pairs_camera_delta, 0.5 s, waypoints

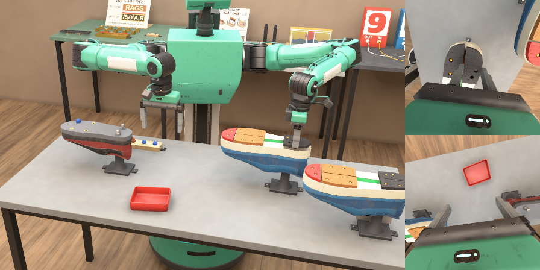R -133 -29 1429, -2 89 45, -98 -12 18, 110. L 322 21 1501, -2 89 45, -22 44 -87, 42. Base. Camera 907, 2 -89 -45

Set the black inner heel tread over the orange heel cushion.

R: position x=+0 y=+1 z=+0 grip=+1 | L: position x=+1 y=-7 z=-4 rotation rx=+0.3 ry=+0.1 rz=-0.1 grip=-6 | base forward=+0 left=+0 turn_left=+0.0
